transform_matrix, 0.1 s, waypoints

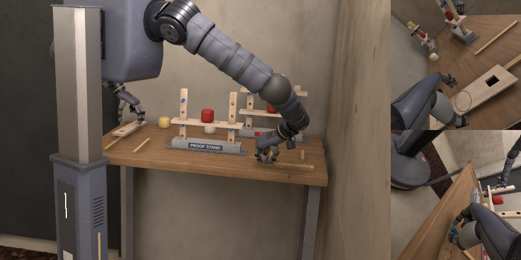R 499 -302 27, 42 19 -89, -43 90 -1, 10, tips 15 29 124, 15 65 126, 6 43 74, -10 40 66, -21 39 59. L 514 417 51, 0 0 -100, -41 91 1, 80, tips 15 1 124, 24 -94 125, 7 -94 126, -10 -40 66, -21 -39 60. Base. Camera -997 -1102 585, 77 58 -26, 61 -79 3
right matrix: -0.802 -0.426 0.419 0.499 -0.381 0.904 0.192 -0.302 -0.461 -0.006 -0.888 0.027; gripper: 0.010; thumb: 0.015 0.029 0.124; index: 0.015 0.065 0.126; middle: 0.006 0.043 0.074; ring: -0.010 0.040 0.066; little: -0.021 0.039 0.059
left matrix: -0.912 -0.409 -0.003 0.514 -0.409 0.912 0.004 0.417 0.000 0.005 -1.000 0.051; gripper: 0.080; thumb: 0.015 0.001 0.124; index: 0.024 -0.094 0.125; middle: 0.007 -0.094 0.126; ring: -0.010 -0.040 0.066; little: -0.021 -0.039 0.060
base: 0.000 0.000 0.000

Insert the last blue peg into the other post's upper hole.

right matrix: -0.803 -0.417 0.425 0.499 -0.367 0.909 0.199 -0.302 -0.469 0.004 -0.883 0.025; gripper: 0.011; middle: 0.006 0.044 0.072; ring: -0.010 0.041 0.066
left matrix: -0.913 -0.407 0.011 0.513 -0.407 0.913 -0.004 0.417 -0.008 -0.008 -1.000 0.052; index: 0.024 -0.095 0.125; middle: 0.007 -0.095 0.126
base: 0.000 0.000 -0.001
